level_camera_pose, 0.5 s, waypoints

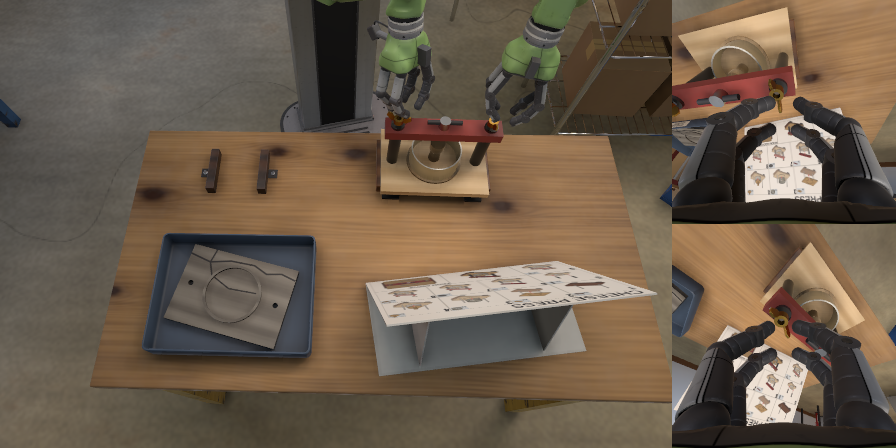R 122 729 596, 9 96 -26, 74 11 67, 18, tips 18 -17 147, 18 17 147, -18 17 146, -18 -17 146. L 315 730 575, -11 96 -25, 97 5 -26, 19, tips 18 17 147, 18 -17 146, -18 -17 147, -18 17 146. Base. Camera 1790, -2 91 42, 100 2 0
R531682399509596474574511567018t500500500i500500500m500500500r500500500 L579682394489596475597505474019t500500500i500500500m500500500r500500500 B500500500

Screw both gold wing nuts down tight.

R534682401516588456594500534018m500501500 L582682392481589458592501460019
